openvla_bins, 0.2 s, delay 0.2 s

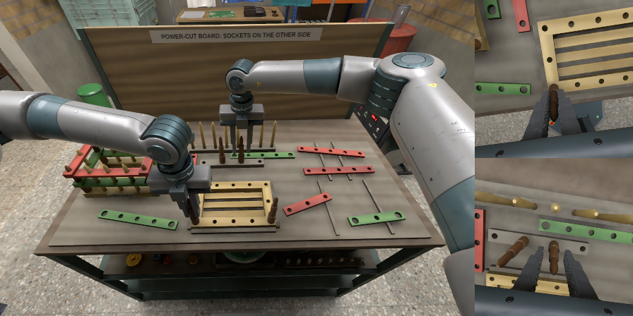R 14 -33 718, 1 68 73, 100 -2 1, 38. L -122 145 554, 1 69 73, 100 -2 1, 16. Base. Camera 601, -1 -68 -73

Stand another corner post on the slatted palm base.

128 128 128 128 128 128 75 128 128 128 128 128 128 1 128 128 128
